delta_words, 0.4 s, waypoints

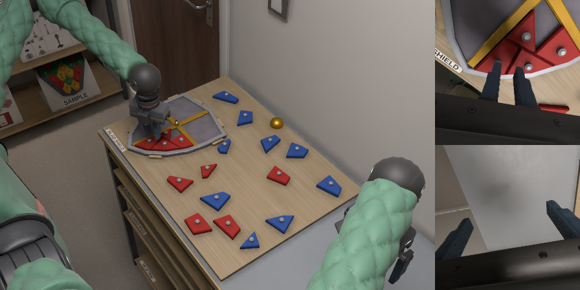R 285 811 522, 0 100 0, -59 0 81, 110. L -208 1013 1082, 0 100 0, 93 0 -38, 20. Base. Camera 1084, -1 70 71, 100 1 0

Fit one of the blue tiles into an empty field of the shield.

R right 2 down 2 tipaway 0 L right 102 up 2 near 32 ccw 12 open 5 B500500500
